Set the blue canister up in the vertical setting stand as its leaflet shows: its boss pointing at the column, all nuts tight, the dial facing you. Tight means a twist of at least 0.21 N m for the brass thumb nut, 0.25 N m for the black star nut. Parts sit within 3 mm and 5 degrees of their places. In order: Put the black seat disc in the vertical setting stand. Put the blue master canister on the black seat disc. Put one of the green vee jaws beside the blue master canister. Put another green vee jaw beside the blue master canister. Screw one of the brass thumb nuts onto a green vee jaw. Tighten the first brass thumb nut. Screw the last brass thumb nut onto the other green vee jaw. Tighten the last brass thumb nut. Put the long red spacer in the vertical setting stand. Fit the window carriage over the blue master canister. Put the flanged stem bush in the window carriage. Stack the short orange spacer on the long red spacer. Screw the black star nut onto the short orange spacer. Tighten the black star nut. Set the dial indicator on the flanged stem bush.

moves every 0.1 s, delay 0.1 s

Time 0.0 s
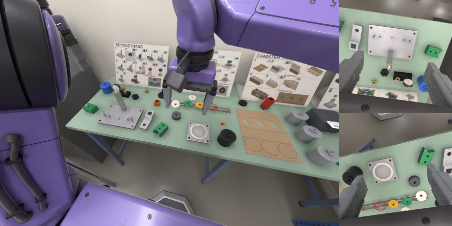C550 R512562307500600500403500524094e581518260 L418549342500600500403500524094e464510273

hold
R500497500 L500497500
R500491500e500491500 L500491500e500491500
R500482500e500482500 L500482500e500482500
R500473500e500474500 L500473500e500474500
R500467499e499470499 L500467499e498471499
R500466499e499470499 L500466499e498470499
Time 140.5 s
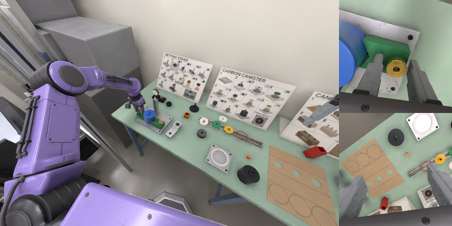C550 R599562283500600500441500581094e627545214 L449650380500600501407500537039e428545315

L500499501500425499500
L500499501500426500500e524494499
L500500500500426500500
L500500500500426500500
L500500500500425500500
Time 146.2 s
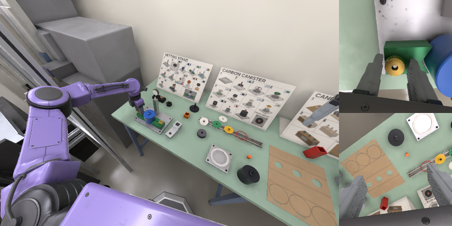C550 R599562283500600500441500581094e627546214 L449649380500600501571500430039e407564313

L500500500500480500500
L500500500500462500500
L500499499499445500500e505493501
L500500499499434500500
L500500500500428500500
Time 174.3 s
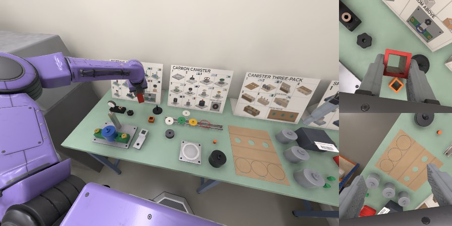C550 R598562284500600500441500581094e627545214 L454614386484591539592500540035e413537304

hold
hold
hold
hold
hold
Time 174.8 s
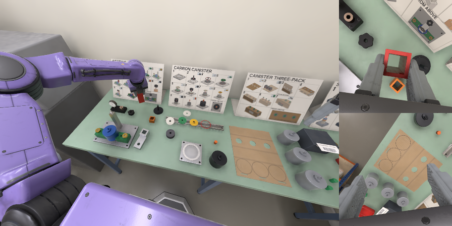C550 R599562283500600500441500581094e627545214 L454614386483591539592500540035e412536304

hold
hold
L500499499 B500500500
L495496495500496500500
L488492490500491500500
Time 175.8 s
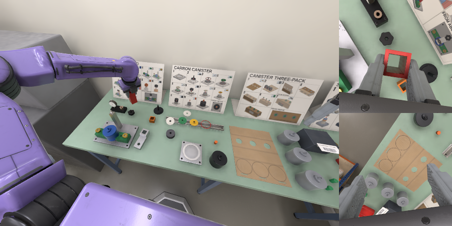C550 R599562283500600500441500581094e627545214 L442607376473591533576499565035e409531297

L447467453499458501500
L449472454499459501500
L453480457499462501500
L466494468499472501500e497490479
L480505481
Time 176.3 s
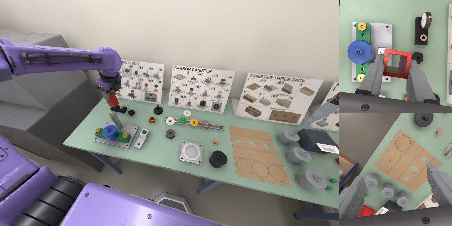C550 R599562283500600500441500581094e627545214 L423596359460591514531499595035e406521282

L491509492
L497506498500497500500
hold
hold
hold
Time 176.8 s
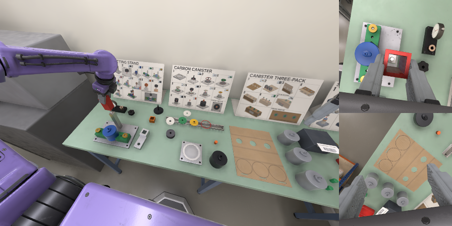C550 R599562283500600500441500581094e627545214 L419598355459591509521500598035e405521280

hold
hold
L499506500
L498513499
L498521498
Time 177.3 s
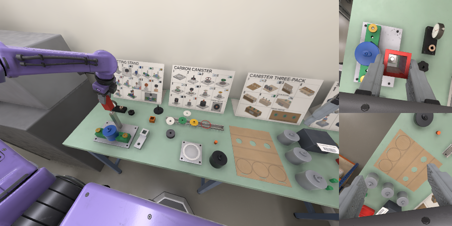C550 R599562283500600500441500581094e627545214 L419599355459591509521500598035e405521280

L498525498
L498524499
L499522500
L500524500e498508511
L500529500e498510513
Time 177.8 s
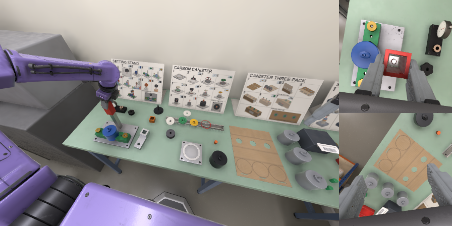C550 R599562283500600500441500581094e627545214 L418608355459591509521500598035e404523283

L500535499e499512516
L500539499e500513518
L500541500500500500500e502514519
L500542499e503515520
L500543499e504516520
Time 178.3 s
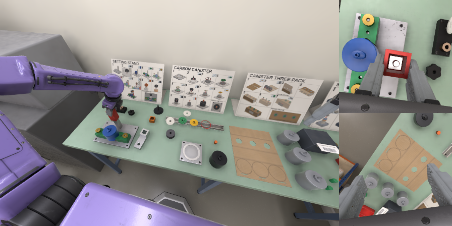C550 R599562283500600500441500581094e627545214 L418623355458591509521500598035e404527289

L500542499e504516520
L500541499e504517520
L500539499e505517519
L500531499
L500522499
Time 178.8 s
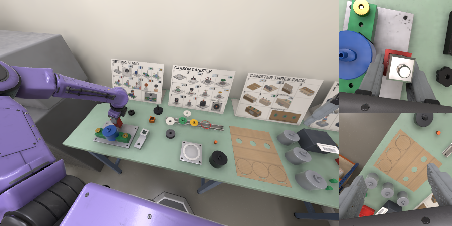C550 R599562283500600500441500581094e627545214 L418640355458590509521500598035e406534297

L500512499
hold
hold
hold
L500501499500500500510
hold
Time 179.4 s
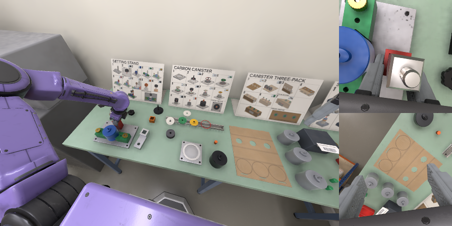C550 R599562283500600500441500581094e627545214 L418644355458591509521500598035e407536300

hold
hold
L500498501
L500493501
L500485500
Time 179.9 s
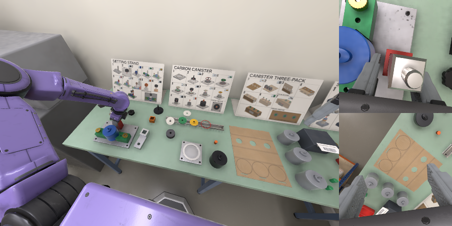C550 R599562283500600500441500581094e627545214 L418644355458591509521500598045e407536300

L500470500
L501455500500499500500e494482479
L505443500499496499500e496478476
L511439499499491497500e502477478
L525451500499481494500e515480491
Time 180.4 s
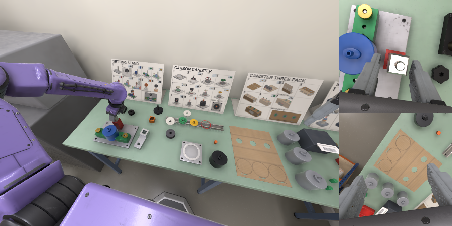C550 R599562283500600500441500581094e627545214 L419632355459591509520500598045e405531294

L539469501499470491500e527486505
L550492502500463489500e533494517
L555510502501459488500
L554520497502458487500
L550524490504458487500
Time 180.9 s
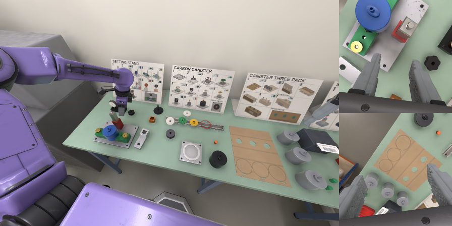C550 R599562283500600500441500581094e627545214 L435622355471595493477499597045e414526295

L543525479506458488500
L537525469507457488500
L531526461508457489500e503488488
L528526457509458490500e505485485
L524530458509461492500
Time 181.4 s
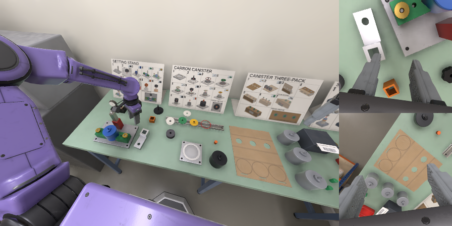C550 R599562283500600500441500581094e627545214 L451632346491599491427500568045e421524297

L520532462509465494500
L513530473506475496500
L507525485
L503516494
L501508499501499499500
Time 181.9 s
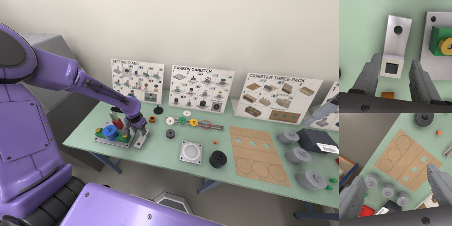C550 R599562283500600500441500581094e627545214 L458643334500600499407500536045e428520295

L500503499
hold
hold
hold
L500504500500500500519
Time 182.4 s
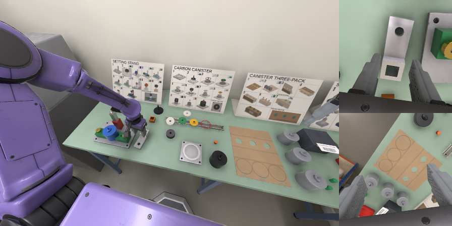C550 R599562283500600500441500581094e627545214 L458645334500600500406500535045e430520296

L500510501
L500520501
L501528501
L500532500
L500532500
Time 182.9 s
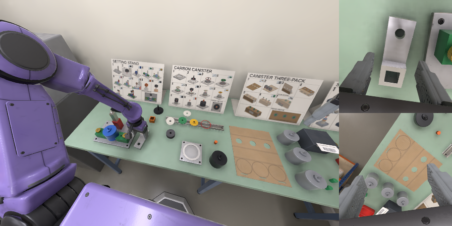C550 R599562283500600500441500581094e627545214 L458651334500600500406500535064e432523299

L500526500
L500520500
L500512500
hold
hold
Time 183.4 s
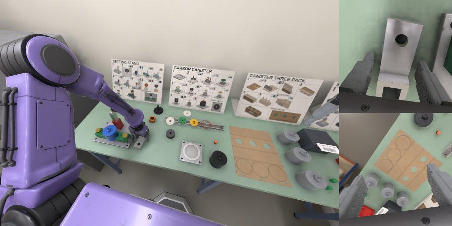C550 R599562283500600500441500581094e627545214 L458660334500600500406500535064e437529305

hold
hold
L500500499500500501470
hold
hold
hold
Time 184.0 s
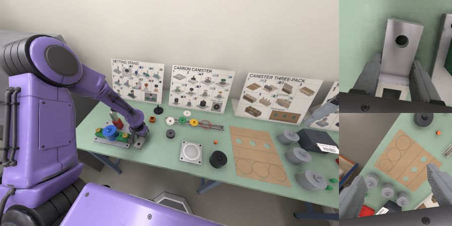C550 R599562283500600500441500581094e627545214 L458660334500600500406500535044e438529306

L500496500
L500489500
L499475501e482486485
L497457501e474477474
L491443503500499500500
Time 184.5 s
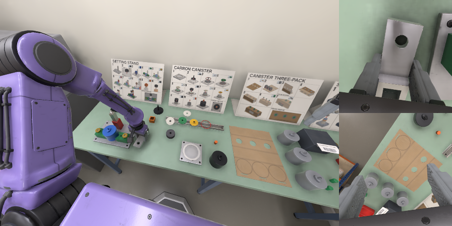C550 R599562283500600500441500581094e627545214 L458656333499600500406500535044e436527304

L483434505500498500500
L473434508500497500500
L464437511500496500500
L455443513500496500500
L448448516500495500500
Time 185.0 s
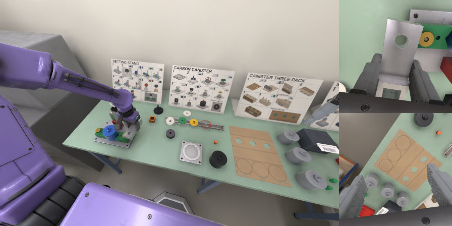C550 R599562283500600500441500581094e627545214 L451634336499600500406499533044e422517288

L444453516499495500500e490489469
L443457517499494500500e521482477
L444459517500494501500e535481484
L446461519501494501500e530487492
L452470517501495501500e515495498
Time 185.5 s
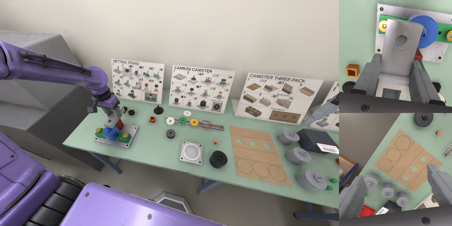C550 R599562283500600500441500581094e627545214 L427614343500600499403500525044e420511275

L465488512e504500504
L479502506e500503507
L490507502500499500500
hold
hold
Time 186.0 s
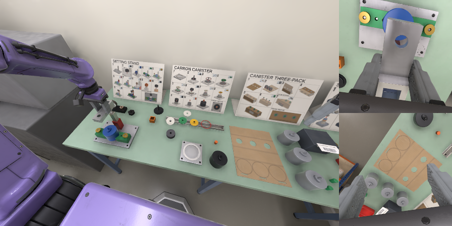C550 R599562283500600500441500581094e628545214 L416611347500600500402500521044e423510276

hold
hold
L500506500
L500513500501499500500
L501521499
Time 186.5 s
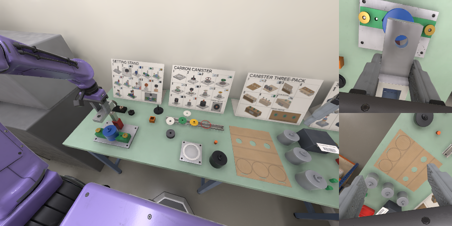C550 R599562283500600500441500581094e627545214 L416612347500600500402500521044e423511277

L501524499
L501523499
L500521499
L500525500
L500531500
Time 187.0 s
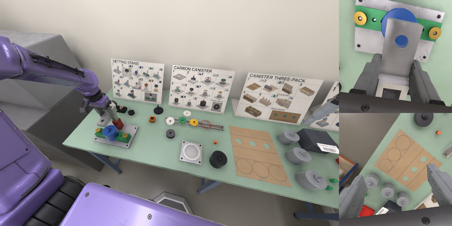C550 R599562283500600500441500581094e627545214 L416621347500600500402499520044e422513281

L500537500
L500537500
L500531500
L500522500
L500512500
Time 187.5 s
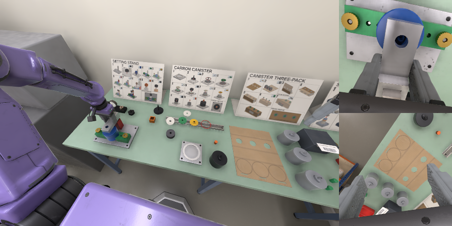C550 R599562283500600500441500581094e627545214 L416635347500600500402500520044e421518289

hold
hold
hold
L500501500500500500512
hold
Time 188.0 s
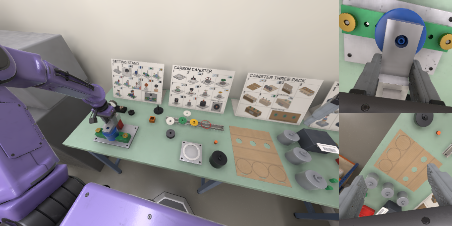C550 R599562283500600500441500581094e627545214 L416637347500600501402499520044e421519291

hold
hold
L500499499
L500493500
L500484500
L500468500
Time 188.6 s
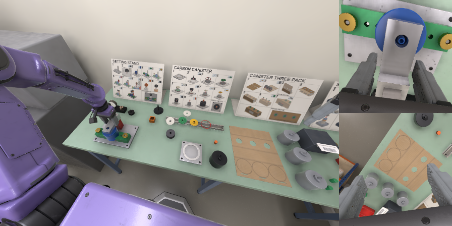C550 R599562283500600500441500581094e627545214 L416636347500600501402500520056e421519291

L500453500500499499500
L500440504500496499500
L499437511500491499500
L497453527499480500500
L496477543499469500500
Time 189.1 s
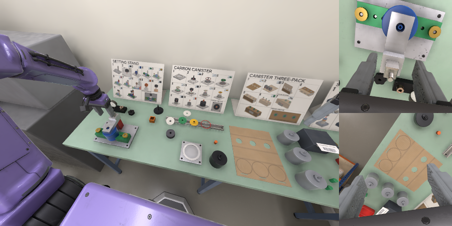C550 R599562283500600500441500581094e627545214 L416619348500600501401500517056e423513282

L495505555499461500500
L494524561499457500500
L494535562500455500500
L494539562500454500500
L494541561501454500500
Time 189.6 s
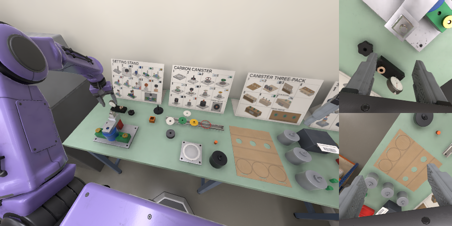C550 R599562283500600500441500581094e627545214 L413620370500600499408500461056e430521297

L494542560501455500500
L494544555501459500500
L495544548501464500500
L496539533501475500500
L498531518
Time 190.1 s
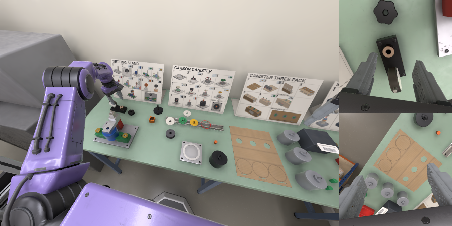C550 R599562283500600500441500581094e627545214 L411636392501600498444499417056e432548316

L499519507
hold
hold
hold
hold
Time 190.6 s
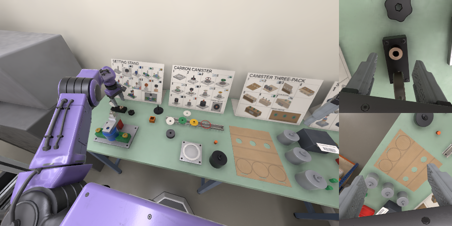C550 R599562283500600500441500581094e627545214 L411643395501600499451500413056e431558320

hold
L500506500501500500488
L500513500
L500525499501500501500
L499533500
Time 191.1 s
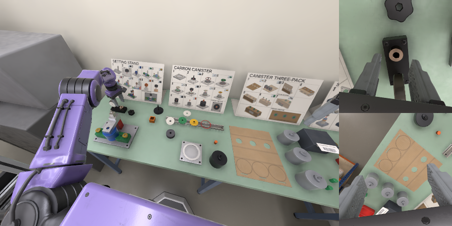C550 R599562283500600500441500581094e627545214 L411645396501600500451500413044e431559320

L499534500
L499528500
L499517500
hold
hold
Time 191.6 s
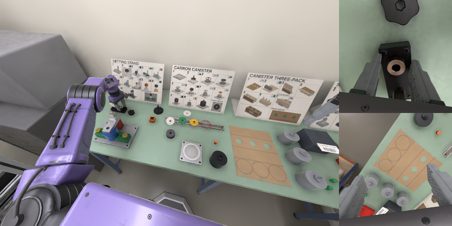C550 R599562283500600500441500581094e627545214 L411656395500600500451500413044e431566321

hold
hold
L500500500500500500471
hold
hold
hold
